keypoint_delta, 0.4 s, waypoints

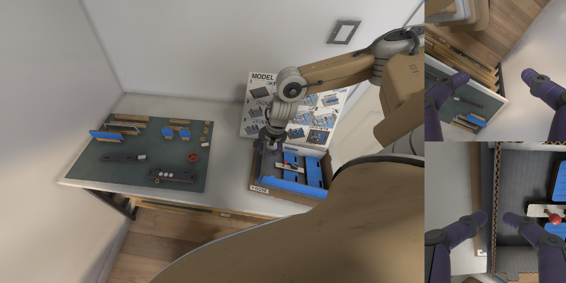R 214 553 380, 5 100 2, 96 -4 -27, 17, tips 0 -17 146, 0 16 147. L -340 147 -91, -1 100 0, -87 -1 -49, 60, tips 0 39 146, 0 -38 146. Base. Head -31 52. Camera 650, 0 78 62, 100 0 0

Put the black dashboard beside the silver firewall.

R500466500496500501505500498t500500500i500500500 L500500500496500498504500502t500500500i500500500 B500500500
